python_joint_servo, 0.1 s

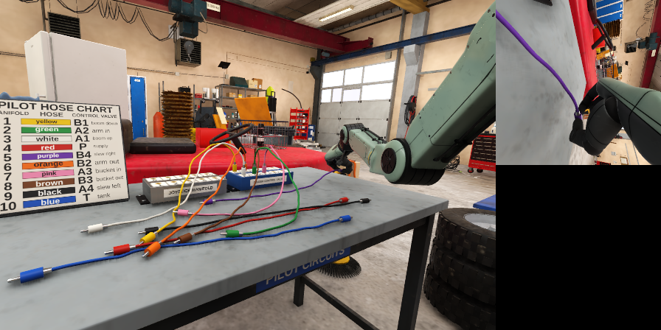R joints 45 37 67 -9 -47 -43, 617 -603 895, -9 -67 -74, 97 -22 8, 3, tips 22 40 128, 24 69 131, 8 55 74, -14 53 66. Torso joints 610. Camera 133 435 1100, 71 -68 -18, -69 -73 4
arm.servo_j([0.787, 0.646, 1.165, -0.150, -0.820, -0.750])
arm.gripper.move(0.003)
arm.move_thumb(0.022, 0.040, 0.128)
arm.move_index(0.024, 0.069, 0.131)
arm.move_middle(0.008, 0.055, 0.074)
arm.move_ring(-0.014, 0.053, 0.066)
torso.move(0.610)

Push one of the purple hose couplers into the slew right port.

arm.servo_j([0.744, 0.684, 1.202, -0.089, -0.982, -0.558])
arm.gripper.move(0.000)
arm.move_thumb(0.024, 0.053, 0.121)
arm.move_index(0.027, 0.057, 0.124)
arm.move_middle(0.008, 0.054, 0.075)
arm.move_ring(-0.014, 0.052, 0.067)
